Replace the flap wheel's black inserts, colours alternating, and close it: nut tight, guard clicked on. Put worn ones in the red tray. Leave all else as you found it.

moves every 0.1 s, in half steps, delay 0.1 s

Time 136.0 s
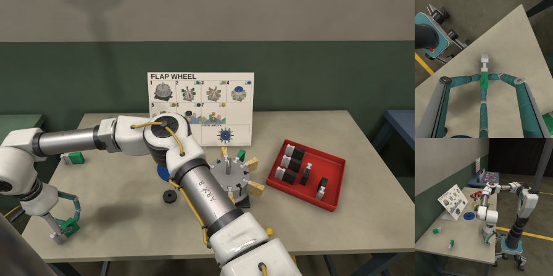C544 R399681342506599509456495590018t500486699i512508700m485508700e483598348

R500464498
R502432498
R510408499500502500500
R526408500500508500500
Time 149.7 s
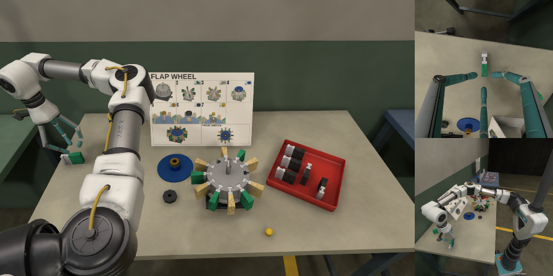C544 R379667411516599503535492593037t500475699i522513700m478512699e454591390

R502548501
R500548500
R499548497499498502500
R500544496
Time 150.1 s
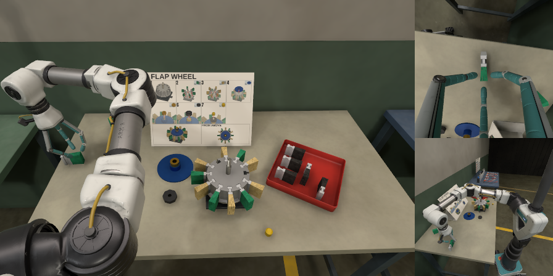C544 R379674412516599503535492593037t500475699i522513700m478512699e454594390

R500532496
R499514497
hold
hold
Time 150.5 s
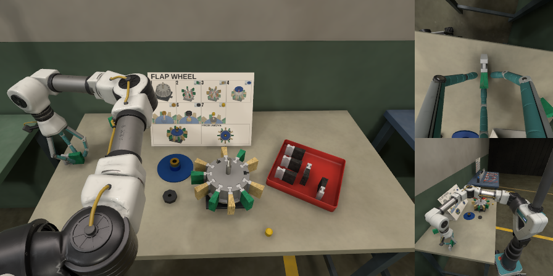C544 R379680411515599503534492594037t500475699i522513700m478512699e454598391

hold
hold
Rt500511500i490494500m508495500
hold
hold
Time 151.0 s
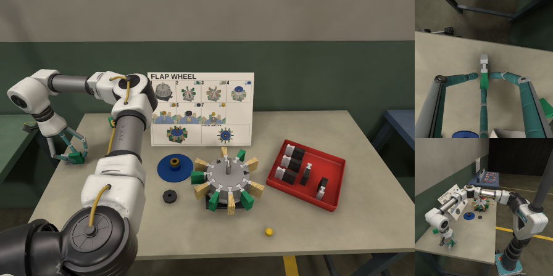C544 R379681411515599503534492594033t500478699i520512700m480512699e454598391

Rt500503500i496497499m503499500
Rt500505500i494496499m505498500
Rt500507500i491494498m508497500
Rt500508499i489493497m509496499
Rt500509498i488492496m511495497
Rt500510496i486490494m512494495
Rt500510495m511494495
hold
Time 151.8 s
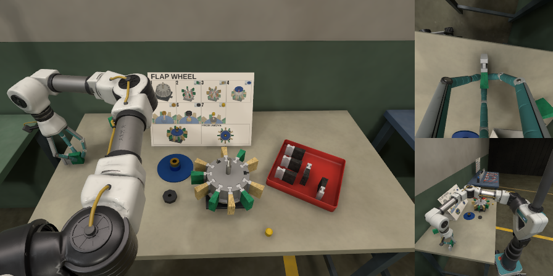C544 R379681411515599503534492594018t500486700i513508701m486509701e454598391

hold
hold
hold
hold
R499466497e501480498
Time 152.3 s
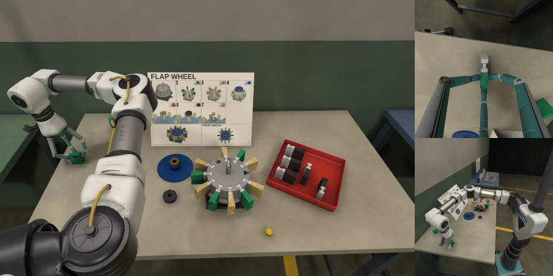C544 R379681411515599503534492594018t500486699i513508700m486508700e454598391

R499432497501502498500
R505408498501506498500
R519408495500514500500
R553428495500548500500
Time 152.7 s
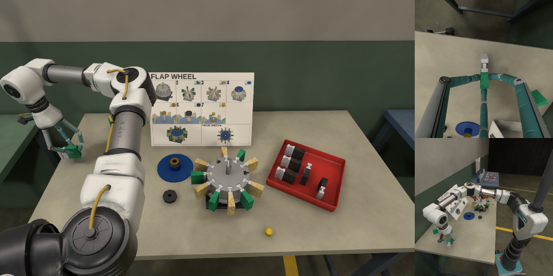C544 R380669411516599503536492593018t500486699i513508700m486508700e455592390

R588452494500586500500
R614472494500612500500
R623478493500620500500e618496484
R625480494501620498500e624500476
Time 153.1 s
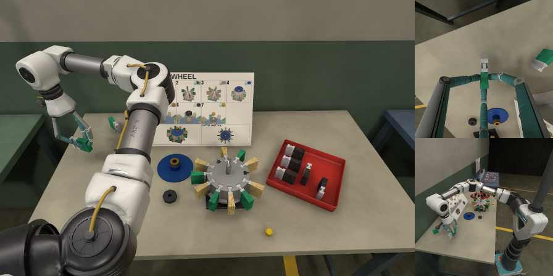C544 R396661410514599495578492562018t500486699i513508700m486508700e468589389

R624480491499622497500e625500468
R624480491498622499500e628506460
R624480491498622499500e633508447
R625480489501622498500e632514438
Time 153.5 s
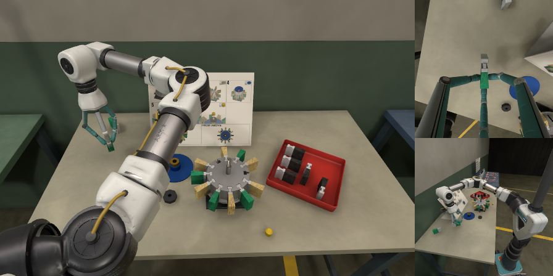C544 R418658409506599486599492491018t500486699i513508700m486508700e492588383

R625480487499622497500e628514428
R625482487499620497500
R625482487499620497500
R624482487499620497500
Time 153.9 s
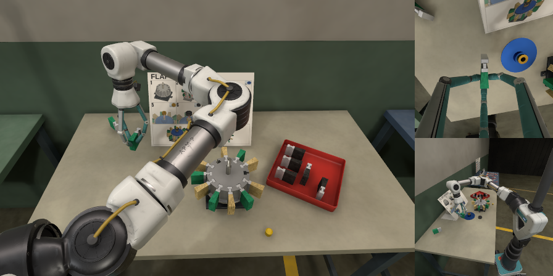C544 R441655407495599485566492425018t500486699i513508700m486508700e515591371

R624480487499622497500
R623480484499622497500
R623480484498622499500
R623482484498620499500
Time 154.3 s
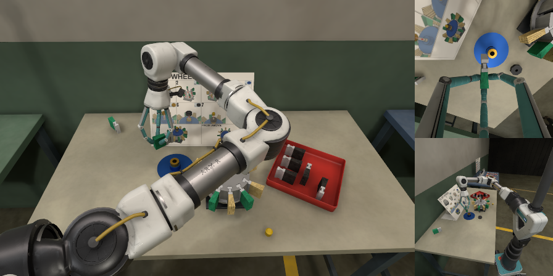C544 R463652405487599492495491400018t500486699i513508700m486508700e534597353

R622482486501620498500
R622484486499620497500
R620486485499622497500
R620490485498622499500
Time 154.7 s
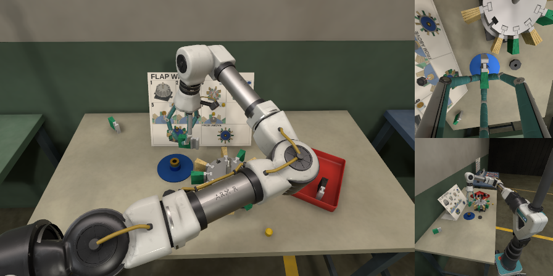C544 R485650404484599503428491431018t500486699i513508700m486508700e545605335

R614496485498616499500
R587512487498588499500
R555528492499556497500
R525524497
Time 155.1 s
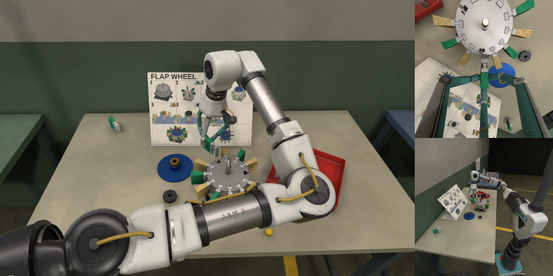C544 R505651402489599511401490489018t500486699i513508700m486508700e550610321

R508512497501510498500
R499500497501502498500
Re497522503
Re497520503
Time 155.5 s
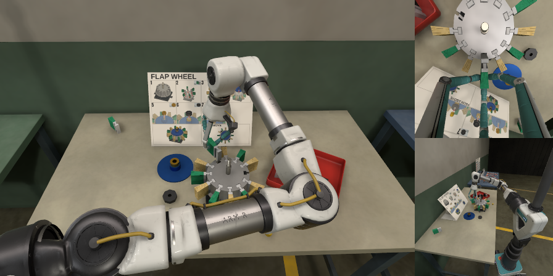C544 R507653402491599512400491496018t500486699i513508700m486508700e551611319

Re497518501
Re497516501
hold
R499496497
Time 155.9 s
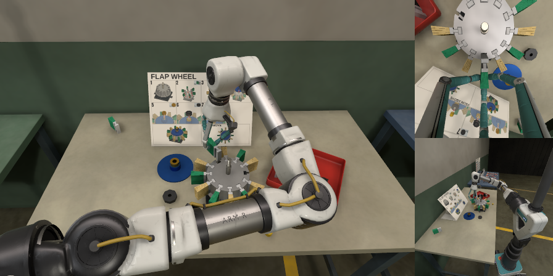C544 R507653402491599512400492496018t500486699i513508700m486508700e551612319

hold
hold
R499500497499500504500
R500502500497500507500
R500504500
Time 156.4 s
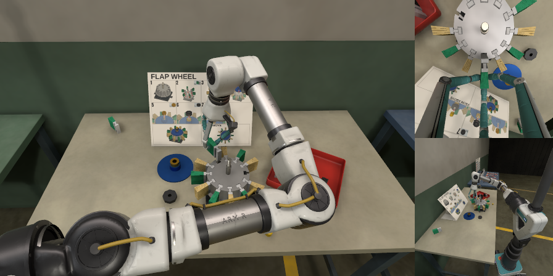C544 R507653402491599512400491496018t500486699i513508700m486508700e551614320

R498504499
hold
hold
hold
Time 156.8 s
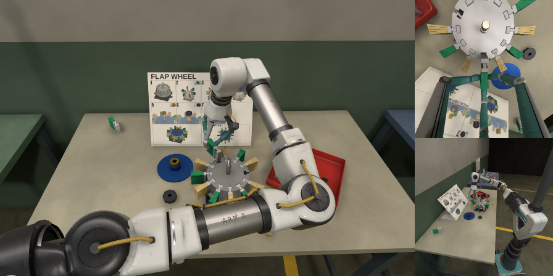C544 R507655403488599510401488496018t500486699i513508700m486508700e551614319

R500500496
R500502496
R500504496
hold
R499502497
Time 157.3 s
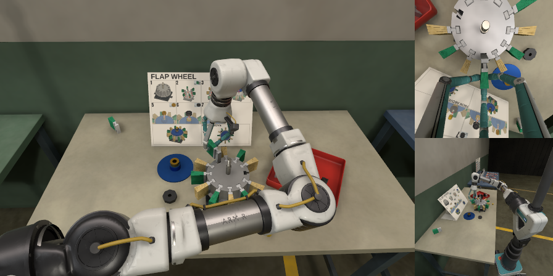C544 R507655403488599511401488496018t500486699i513508700m486508700e551614319

hold
R499502497
R499502497
R497502497
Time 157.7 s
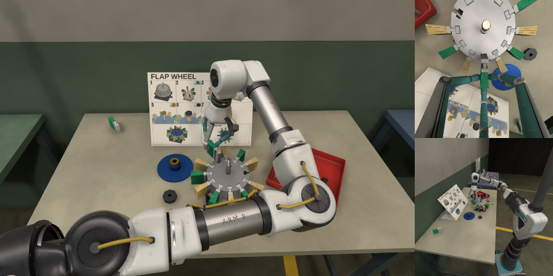C544 R507656403488599511401488496018t500486699i513508700m486508700e551614319

hold
hold
hold
R499504497
R499514497
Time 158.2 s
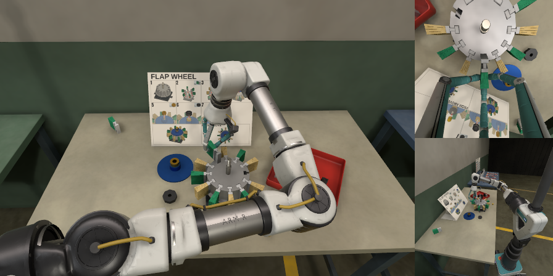C544 R507657402488599511401488496018t500486699i513508700m486508700e551614318

R499526497
R499534497
R499538497
R499538497
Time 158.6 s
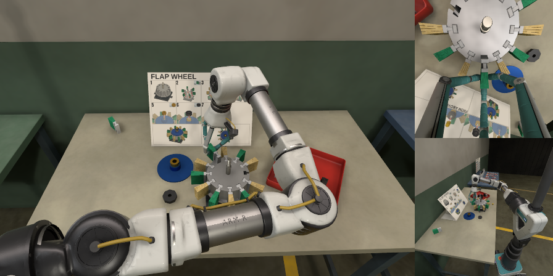C544 R507661403488599510401488496018t500486699i513508700m486508700e551615317

R499530497
R499520497e500508494
R497510497e499512497
Re501506498
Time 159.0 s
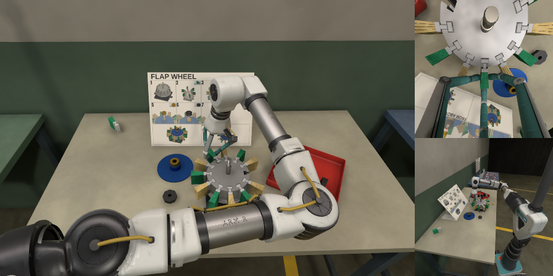C544 R507668403488599510401488496018t500486699i513508700m486508700e552615316

R499498497
hold
R499496497
hold
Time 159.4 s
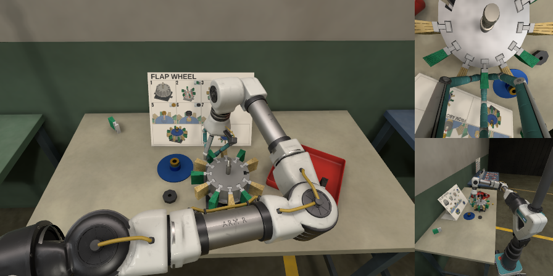C544 R507668402488599510401488496018t500486699i513508700m486509700e552616316

Rt500501500i499499499m501499499
Rt500501500i499500500m501500500
Rt500499500i501500500m499500500
Rm499500500
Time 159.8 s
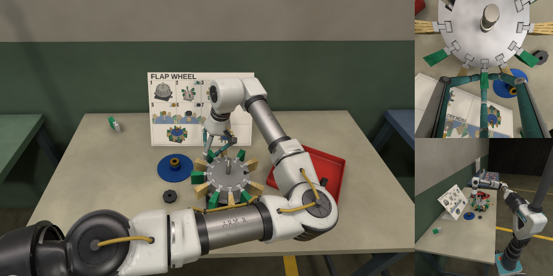C544 R507668402488599511401488496020t500485699i514509701m485509700e552616315

Rt500498500i501500500m499500500
Rt500498500i502501500m498501500
Rt500494500i506503500m496503500
Rt500494500i505503499
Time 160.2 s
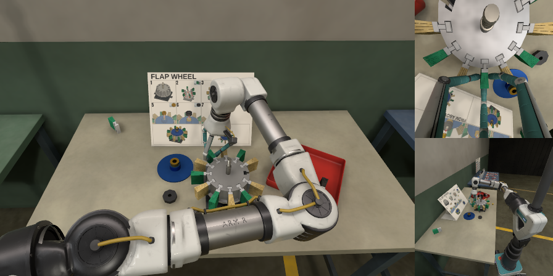C544 R507668402488599510401488496023t500484699i515509701m484509700e552616315

Ri503502499m498501499
Ri501500499
R499492497
R499466497
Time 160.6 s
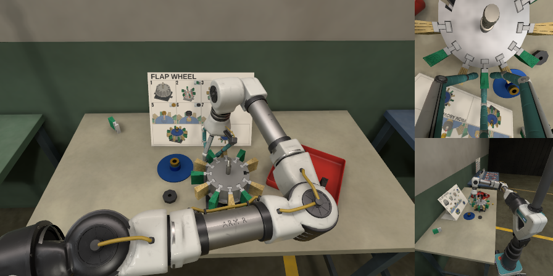C544 R507668402488599511401488496033t500477700i520512700m480512700e552616315

R494436498500498500500
R471424497499488497500
R441434498498476495500
R408460498497460492500
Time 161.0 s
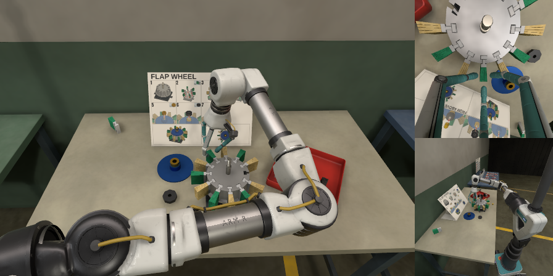C544 R506662402488599510401488496033t500477700i520512700m480511699e551614318

R385484497499448491500
R374498497499442491500
R369504500500440494500
R369506506500438494500
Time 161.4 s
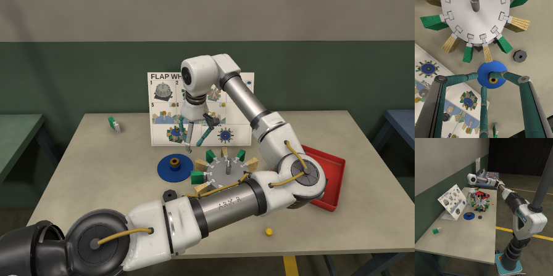C544 R487656402491599506406494466033t500477700i520512700m480511699e547608331

R372508514502438494500
R373508523502438494500
R374508530502438494500
R376508537505438493500
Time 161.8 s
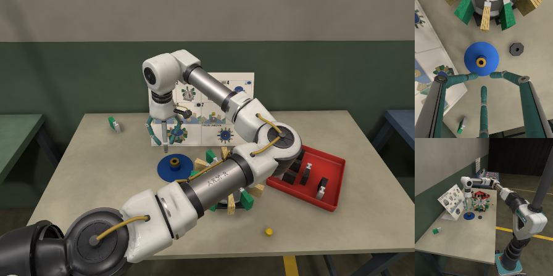C544 R464657405494600504426498433033t500477700i520512700m480511699e538601349

R378510542507438494500
R384510549506440496500
R388510559506440496500
R395510568508440497500
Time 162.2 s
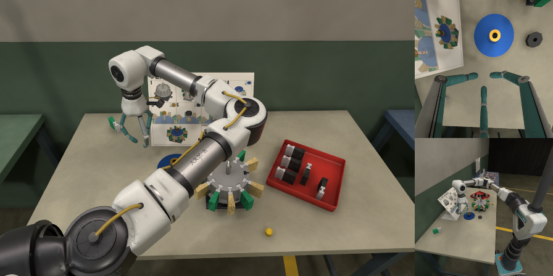C544 R442659413497600504457502410033t500477700i520512700m480511699e521597367

R399510576508438497500e409462556
R404510580510438497500
R410508585510438497500
R417512590509440499500
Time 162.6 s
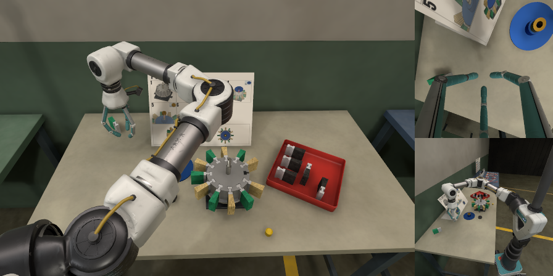C544 R424662427497600506495506400033t500477700i520512700m480511699e503592379

R425514597508440501500
R431512604510438502500
R435512605512438503500
R436512606512438503500
